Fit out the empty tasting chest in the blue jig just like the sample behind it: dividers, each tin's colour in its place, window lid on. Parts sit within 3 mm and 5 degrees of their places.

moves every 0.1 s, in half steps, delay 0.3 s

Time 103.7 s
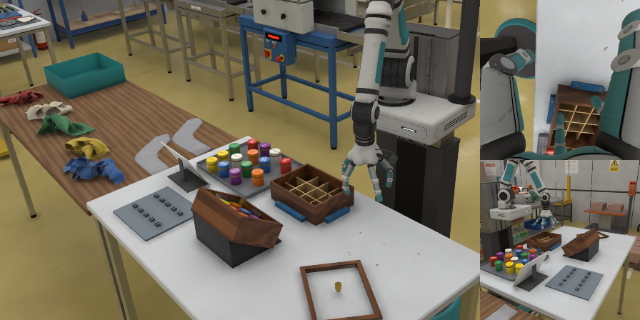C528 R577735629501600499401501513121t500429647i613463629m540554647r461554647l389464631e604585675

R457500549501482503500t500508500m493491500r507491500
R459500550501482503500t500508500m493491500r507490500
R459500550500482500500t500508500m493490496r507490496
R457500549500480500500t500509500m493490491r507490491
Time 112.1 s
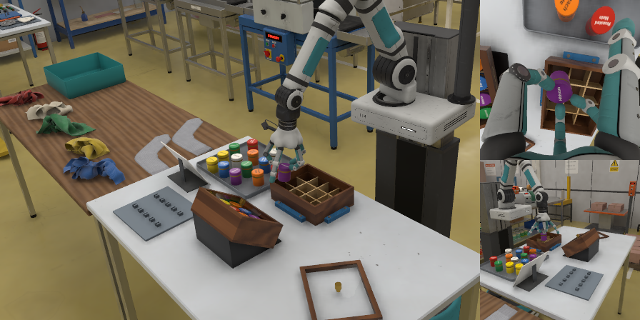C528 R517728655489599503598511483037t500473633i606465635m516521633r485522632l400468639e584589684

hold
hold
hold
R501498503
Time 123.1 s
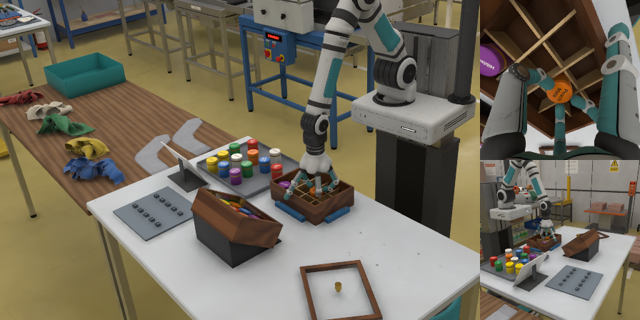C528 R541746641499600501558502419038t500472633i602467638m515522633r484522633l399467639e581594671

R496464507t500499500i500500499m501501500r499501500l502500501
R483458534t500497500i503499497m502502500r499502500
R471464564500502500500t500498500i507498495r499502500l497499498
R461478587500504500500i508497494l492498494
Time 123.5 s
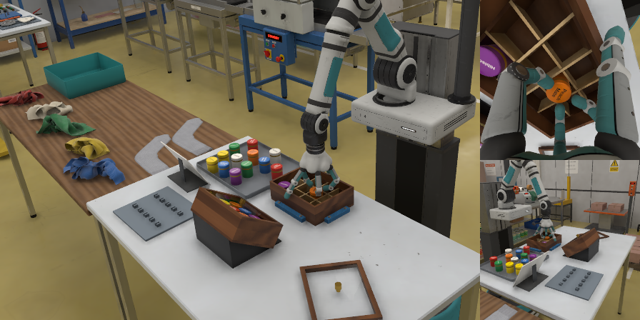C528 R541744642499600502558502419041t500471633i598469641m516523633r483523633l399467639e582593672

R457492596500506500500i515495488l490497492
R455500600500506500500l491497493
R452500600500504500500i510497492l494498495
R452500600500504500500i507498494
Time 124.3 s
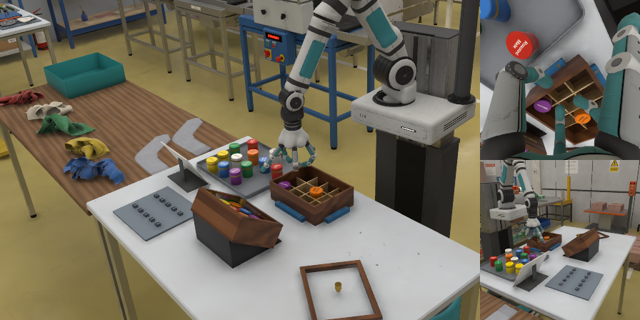C528 R525737674500600500554500416046t500469633i611464631m518525633r482525633l388464630e580590689

R455500600500506500500i501500499
R454500599502506501500l497499497
R454500599503506499500l499500499
R454500599502506501500
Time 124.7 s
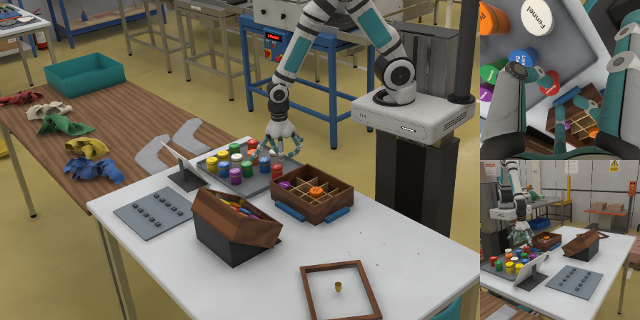C528 R515737695500600500550500414046t500469633i612463630m518525633r482525633l389464631e574592698

R455502600502506501500l499500499
R456500598502506501500
R457500596500506500500
R461500591
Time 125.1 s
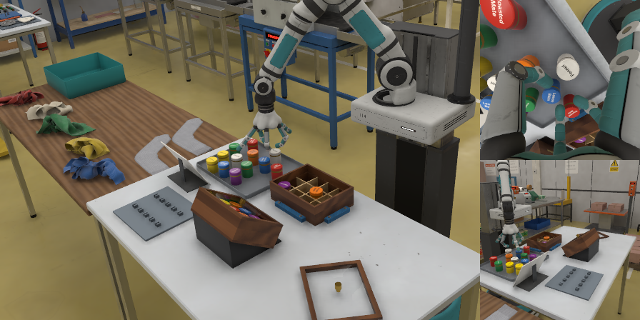C528 R505738716500600500546500411046t500469633i613464629m518525633r482525633l389464631e568596707

R464500582502502501500
R473498561502502501500
R481498540
R493498519502502501500
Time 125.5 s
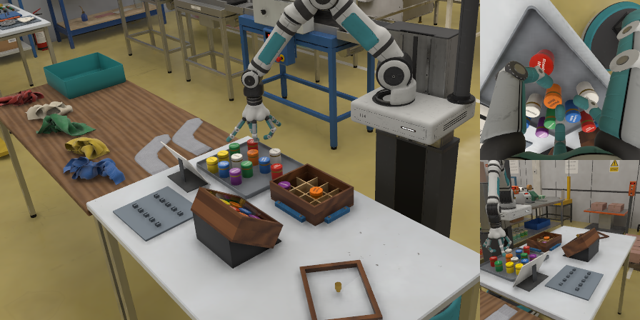C528 R495738737500600499543499410046t500469633i613464629m518525633r482525633l389464631e562602717

R500498504
R503498499
hold
hold
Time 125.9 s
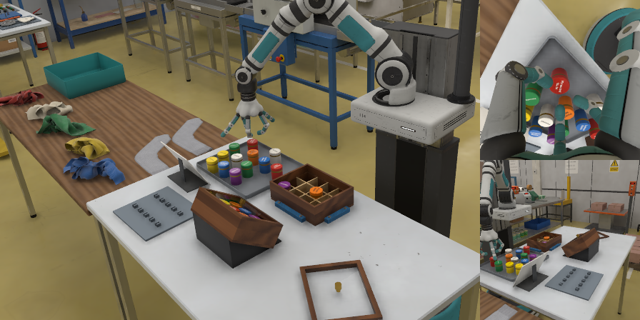C528 R490738747500600499542499409046t500469633i613464629m518525633r482525633l389464631e560605722

hold
R502498497
R503498495
hold
hold
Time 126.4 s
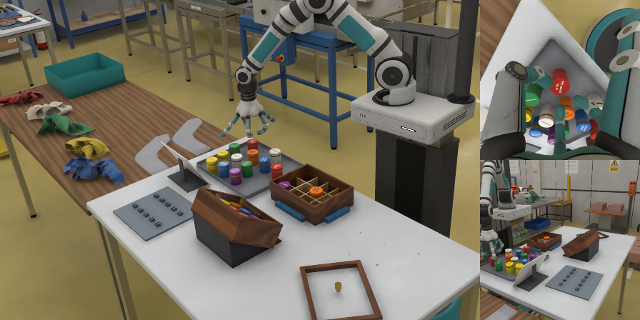C528 R490738747500600500541500409046t500469633i613464629m518525633r482525633l389464631e560605722

hold
R500516496
R498534492
R497540493
R499532497
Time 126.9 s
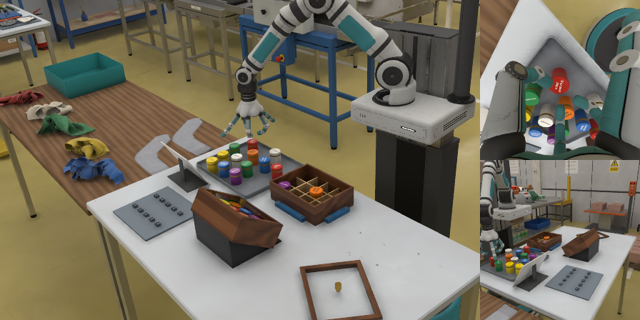C528 R491738746500600500541500409046t500469633i613464629m518525633r482525633l389464631e560605721

R503516499
R503502499
hold
Rm499499500r501498500
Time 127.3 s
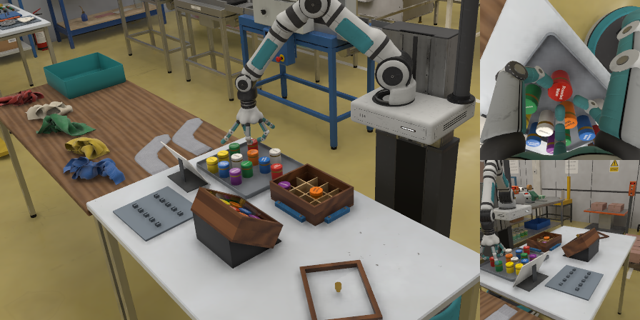C528 R490746745500600500541500409046t500469633i613464629m518525633r482525633l389464631e556609722

R503498499t500504500m497496500r503496500
Rr503496500
Rm497496500r503496500
Rt500504500m498497500
Rt500503499i499500501m499499499r501499499l499500499
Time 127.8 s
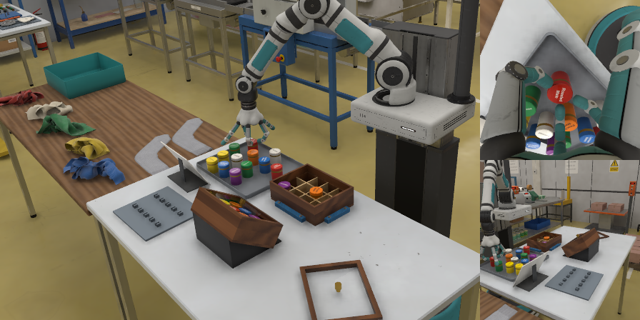C528 R490747745500600500541500409043t500470633i613464629m518524633r483523633l389464631e556609722

R503496499t500503498i496501504r501499499l501500501
R503486499i494502505m499498498r501498498l503501503
R503468499l504501503
R503442499500498500500i496501503
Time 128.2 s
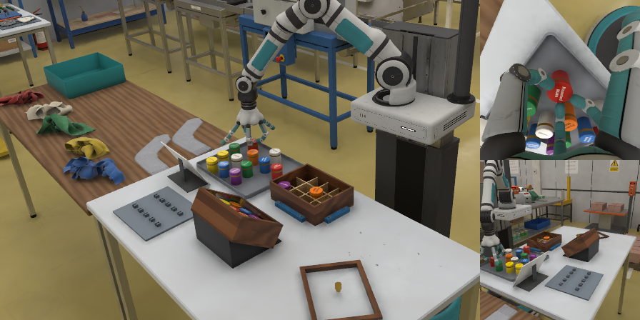C528 R490746745500600500541500409036t500473634i613464629m515521633r485521633l389464631e556609722

R503424495i495502504l502501502
R514420474500498500500i494502504m498499499l504501503
R526430448500496500500
R537456424500494500500i496501502l502500501
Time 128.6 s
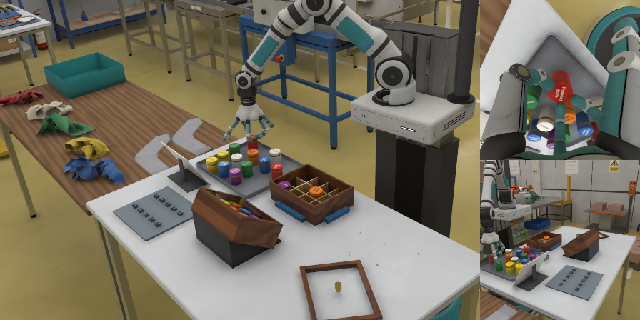C528 R490740745500600500542500409036t500473633i607466635m516521633r485521633l393465635e559606721

R542484408500494500500l502501501
R546498401498494499500
R546500401498494499500m499498499l503501502
R546500401500494500500
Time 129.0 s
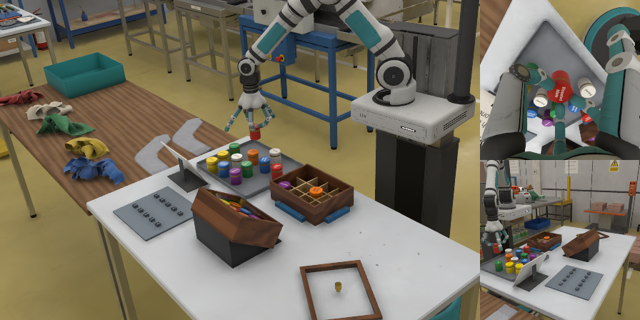C528 R495726735500600500544500410037t500473633i600468639m515521633r485521633l397466637e569596714

R546502401500494500500
R548502403498494499500
R547500404498494499500
R545500403498494499500
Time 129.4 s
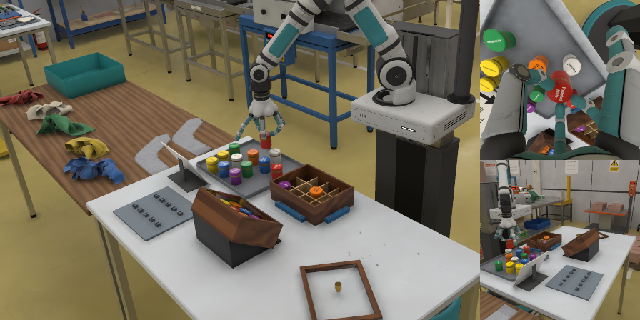C528 R504726714500600501548501412037t500473633i599468639m515521633r485521633l399467639e576591705

R545500403498494499500
R545500403498494499500
R545500403500494500500
R545502403498494499500
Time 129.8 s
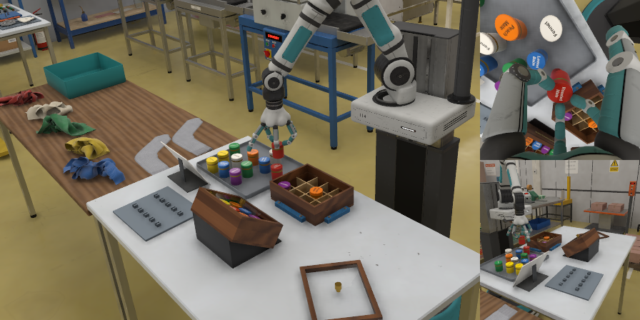C528 R514727693500600501552501415037t500473633i599468639m515521633r485521633l400467639e582588698

R544502405497494501500
R543502411
R539500420498498499500
R529500440498498499500
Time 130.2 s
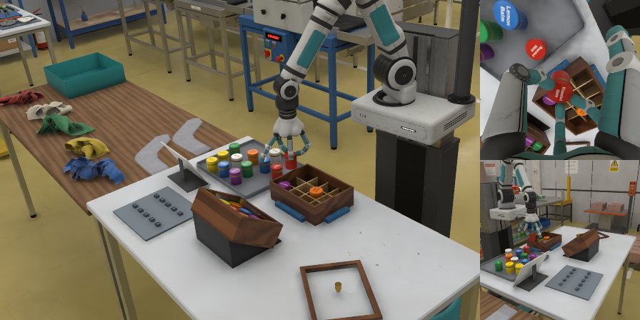C528 R524727672500600501556501417037t500473633i599468639m515521633r485521633l400467639e586587691

R518500461498498499500
R509498482
hold
hold
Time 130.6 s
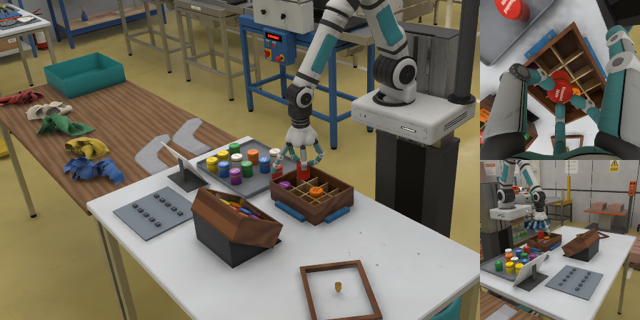C528 R533728655500600501558501418037t500473633i599468639m515521633r485521633l400467639e589586685

hold
hold
hold
R498500503
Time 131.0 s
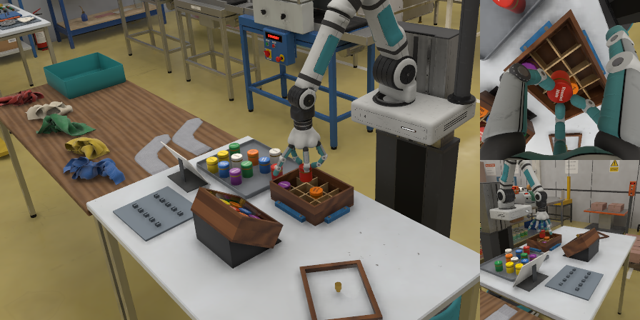C528 R534728652500600500558500419037t500473633i599468639m515521633r485521633l400467639e589586684

hold
R500498504
hold
hold
R500510500
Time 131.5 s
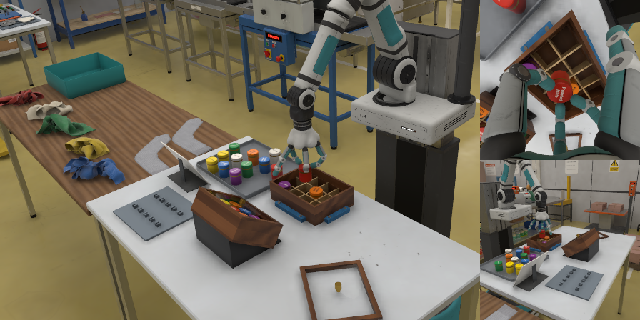C528 R533728652500600500558500419037t500473633i599468639m515521633r485521633l400467639e589587684

R499524497502500501500
R499538497
R500546500
R502548501
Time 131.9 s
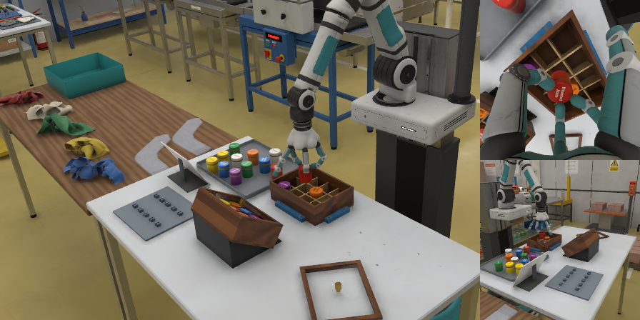C528 R533730652500600500558500419037t500473633i599468639m515521633r485521633l400467639e588587684

R502544504
R502534504
R501524503
R502516501
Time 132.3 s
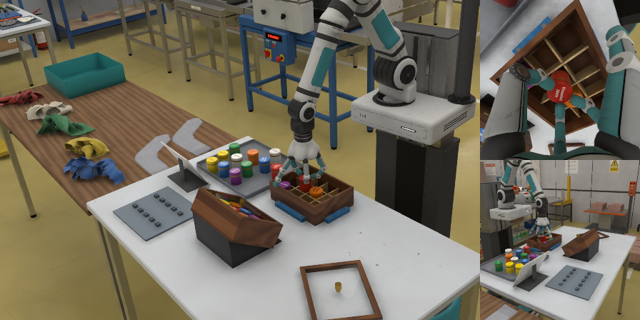C528 R533740652500600501558501419037t500473633i599468639m515521633r485521633l400467639e582591679

R502510501t500502499m499499499r501499499
Rt500501500m499500500
R501502503t500499500m500501500r500501500
Rm501501500r499501500
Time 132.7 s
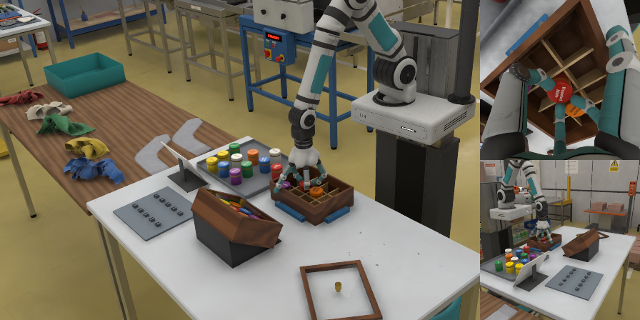C528 R533745652500600501558501419037t500473633i599468639m515521633r485521633l400467639e577594677

Rt500498500
Rt500498500m501501500r499501500
Rm501501500r499501500
R502496501
R501480503
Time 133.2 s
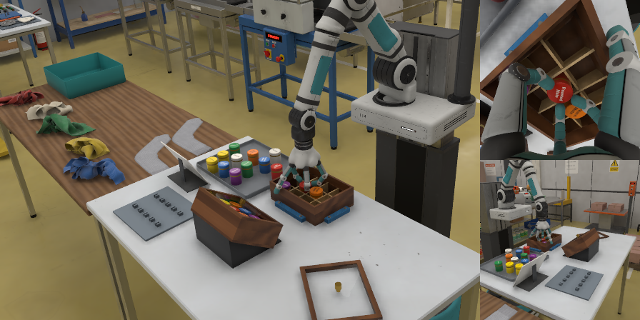C528 R533746652500600501558501419039t500472633i599468639m516522633r484522633l400467639e577594676

R498464506t500499500m501501500r499501500
R486460526t500498500i504499497m502502500r498502500l496499497
R472464551i508497495l492497494
R458476573500502500500i508497494l490497493
R452490583500504500500i507498494m500501500l492497494
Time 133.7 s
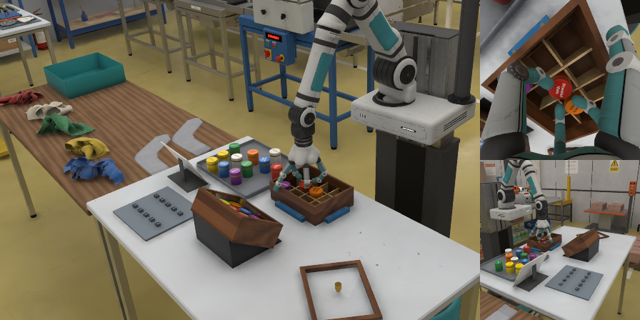C528 R533742652500600501558501419041t500471633i599468639m517523633r483523633l400467639e579592678

R449500586500504500500i506498495l495498496
R449502586
R451502587500504500500l499500499
R451500587l499500499
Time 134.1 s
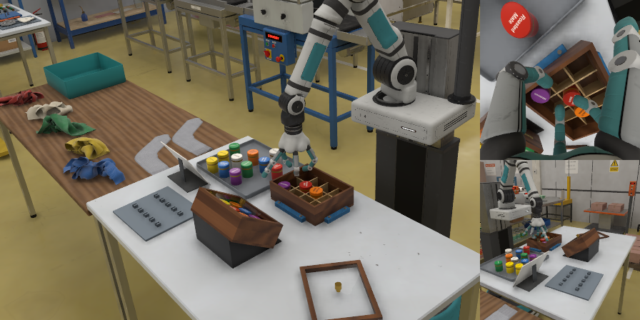C528 R525737666500600501557501418046t500469633i607465633m518525633r482525633l390464632e579590686

R451500587502504501500
R449502586502504501500l499500499
R451500585502504501500
R452500586500504500500
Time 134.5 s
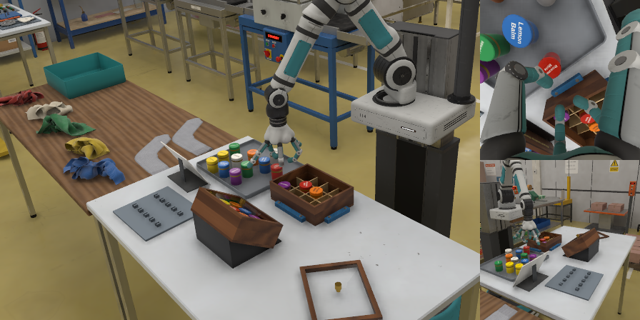C528 R514737684500600500555500416046t500469633i613463629m518525633r482525633l388464630e573593693

R452500586
R453502584502502501500
R456500576502504501500
R461500568
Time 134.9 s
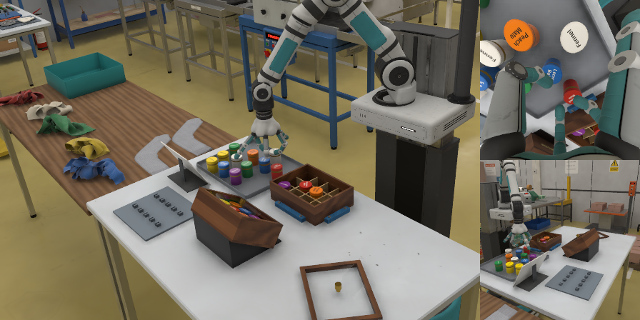C528 R503738702500600500552499415046t500469633i612463630m518525633r482525633l387463629e567596701

R472500551
R483500534
R492498516
R500498504
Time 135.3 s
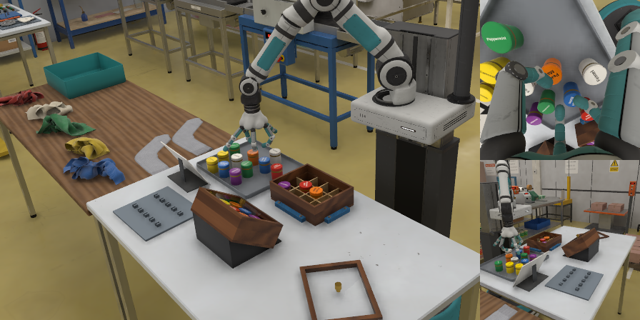C528 R493738719501600500551499414046t500469633i612463630m518525633r482525633l387463629e561601709

hold
hold
hold
hold
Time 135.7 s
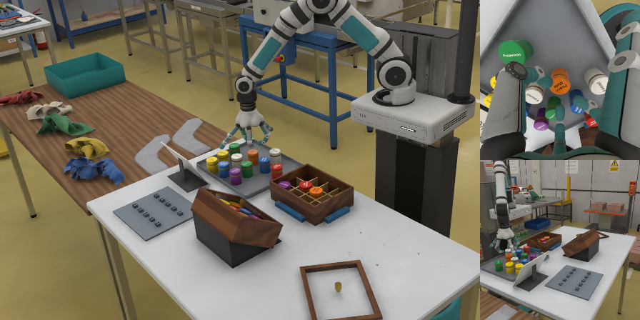C528 R490739723500600500551500414046t500469633i612463630m518525633r482525633l387463629e560603711

R504496498
hold
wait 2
R502518497
R500536493
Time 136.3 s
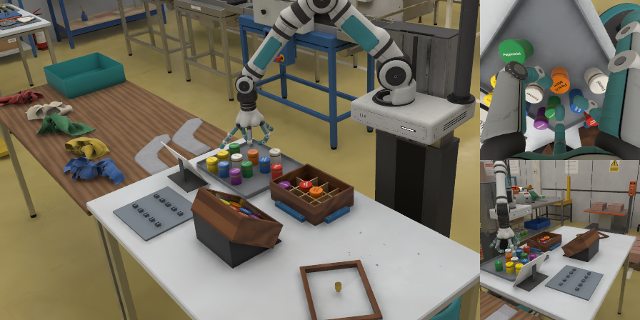C528 R490738723500600500551500414046t500469633i612463630m518525633r482525633l387463629e560602711

R499540494
R501530498
R503516499
hold
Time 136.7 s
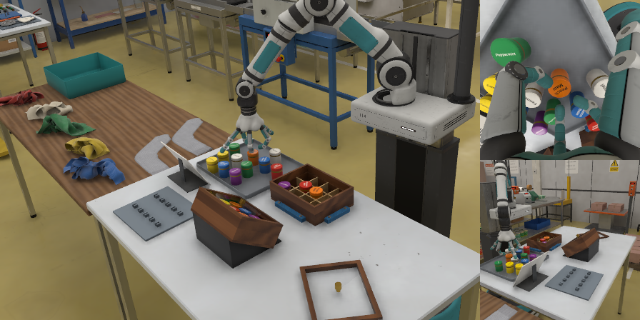C528 R490743722501600500551500414046t500469633i612463630m518525633r482525633l387463629e558605711

hold
Rm499498500r501499500
Rt500503500m497496500r503496500
Rm497496500
Rm497496500r503496500
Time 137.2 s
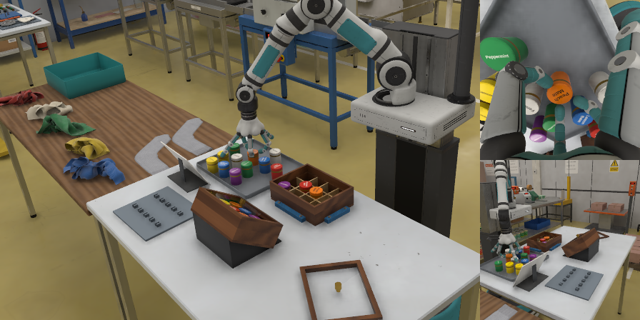C528 R490747722500600500551500414046t500469633i612463630m518525633r482525633l387463629e555607711

Rt500504500
Rt500502499m499499499r501499499
R502496501t500503498i498501502m499499498l504501504
R503486499i496501504r501499498l506502505
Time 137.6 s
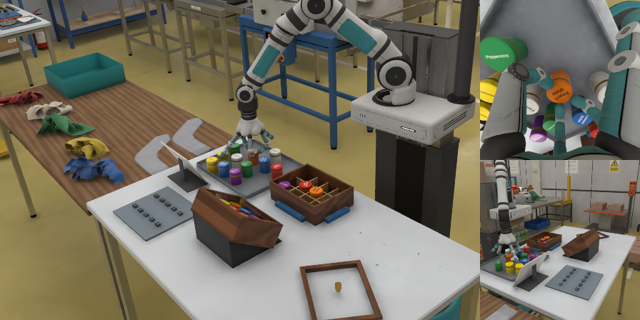C528 R490747722500600500551500414038t500472633i612463630m515521633r485521633l387463629e555607711

R503472499t500503499i495502504m499498499r502498499l506502505
R503450499500504500500t500503499i495502504l505502504
R504432498500508500500l506502504
R513420487502514501500m498497499l506502504
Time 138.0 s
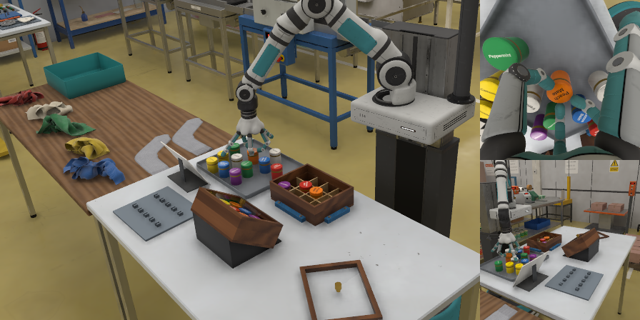C528 R490745722500600500551500414037t500473633i610464632m515521632r485521632l392465633e556606711

R528424471503518499500
R545448448504522500500
R559474433506524499500
R566492426504526498500
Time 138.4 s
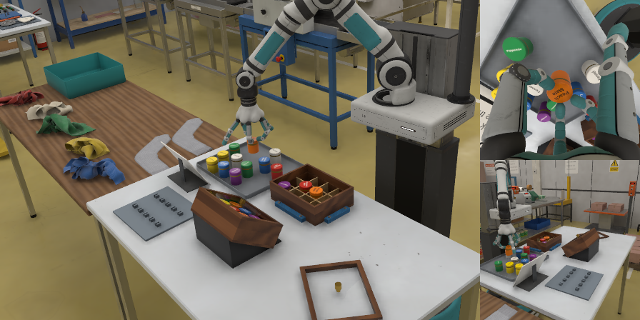C528 R491731720500600501544501410037t500473633i602467639m515521633r485521633l398467638e564599709

R567500424503528499500i504499497r501497498l501500501
R567502424504530500500
R567502424504530500500
R566502423504528500500
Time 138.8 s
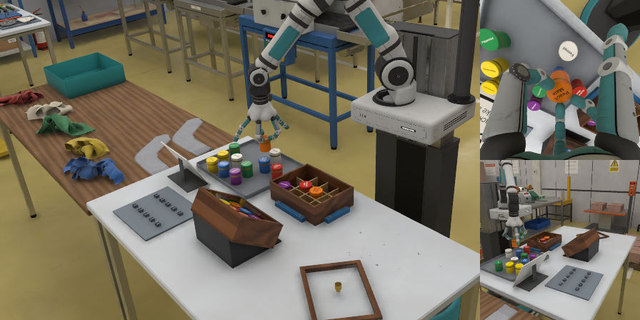C528 R504726706501600504526504404037t500473633i602467639m515521633r485521633l399467638e574592702

R566502426504528500500
R566502426504526500500
R566502426502524501500
R560502432502520501500
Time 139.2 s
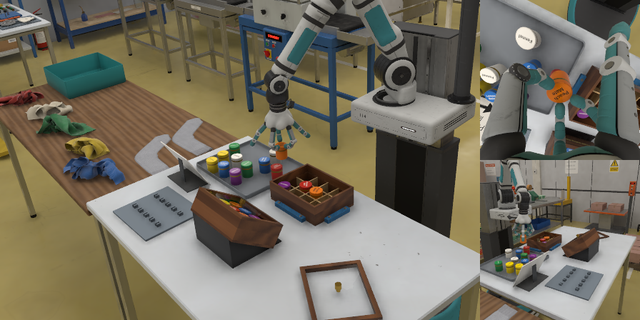C528 R518726690501600508505508400037t500473633i603467638m515521633r485521633l400467639e583588696

R552500441502516501500
R540500457500512500500
R527500472498508499500
R513500487
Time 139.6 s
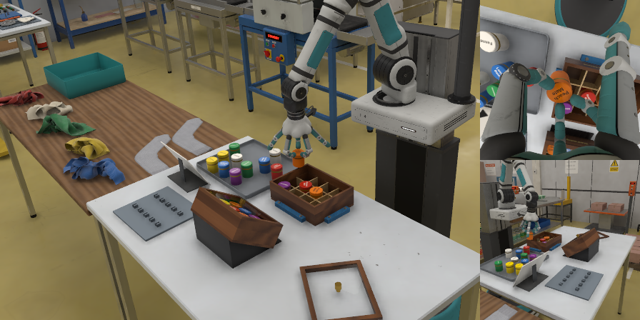C528 R532727674501599511488511401037t500473633i603467638m515521633r485521633l400467639e590585690

hold
hold
hold
hold
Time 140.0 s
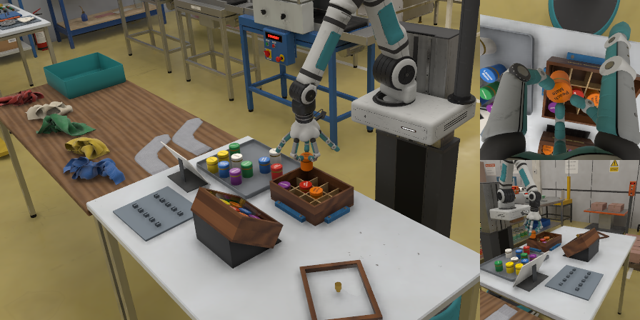C528 R537727669501599511484511402037t500473633i603467638m515521633r485521633l400467639e592585688

hold
R498500503
hold
hold
hold
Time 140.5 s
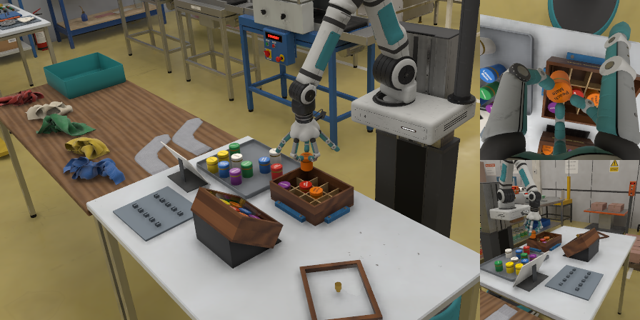C528 R536727669502599511484511402037t500473633i603467638m515521633r485521633l400467639e592585688

R500510500i502499498m498498498r502498499
R501524498
R501538498
R500546500
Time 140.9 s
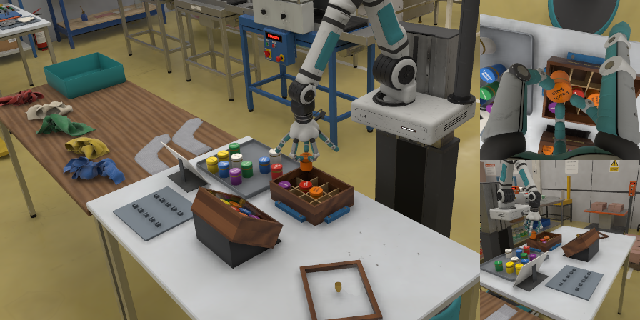C528 R536728669502599511484511402037t500473633i603467638m515521633r485521633l400467639e592585688

R501548503
R501544503
R501534503
R501526503
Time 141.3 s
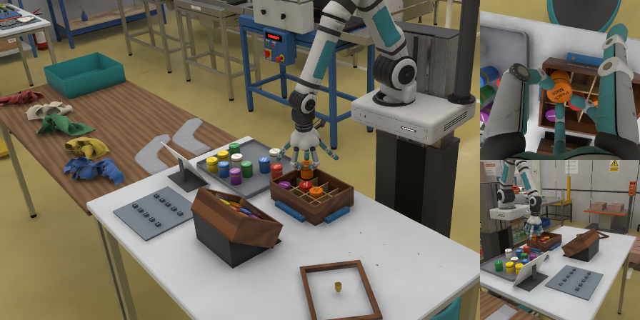C528 R536737668502599511484511402037t500473633i601467639m515521633r485521633l400467639e585588685

R501516503
R502508501i503499498m499498499r501499499
R502504501t500501500i501500499m500499500
Rt500499500i501500500m500501500r499500500
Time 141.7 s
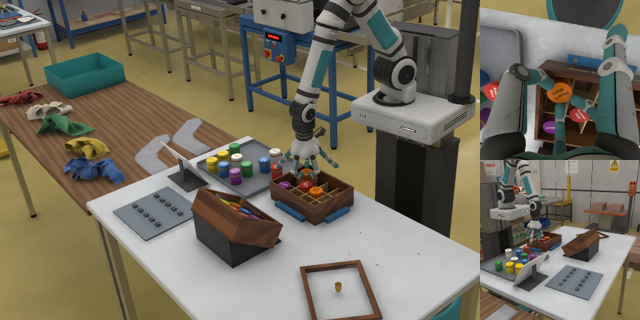C528 R536744669502599511484511402037t500473633i601467639m515521633r485521633l400467639e579591682

Ri499500501r499501500
Rt500498500m501501500
Rm501501500r499502500
Rt500497501m502502500
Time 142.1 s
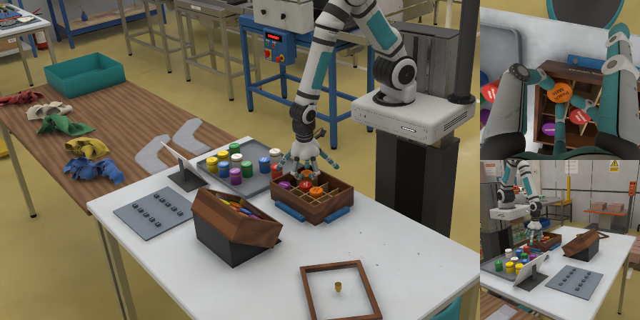C528 R536745669502599511484511402037t500473633i603467638m515521633r484521633l400467639e578592682

R501498503t500496501m501501500
R500482504
R495464508498502499500t500496501m501501500r499501500
R471458527497508501500i505499496m502502500r498502500l495499497
R444468547499514502500t500500499i508497494l491497494
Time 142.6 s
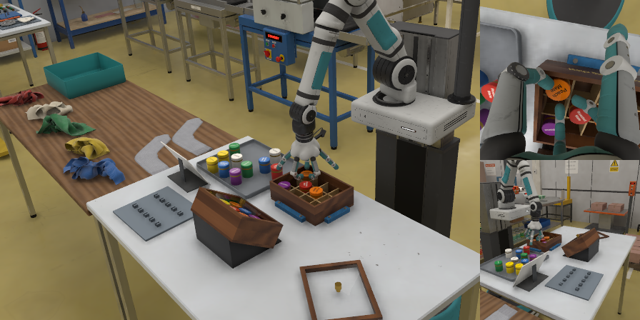C528 R536744668502599511484511402042t500470633i601467639m516523633r483523633l400467639e578592682

R424484563499518502500i508497494l491497493
R418496569498522503500i507497494l493498494
R415500569498526503500i505499496l495498495
R417500570498528503500i504499497
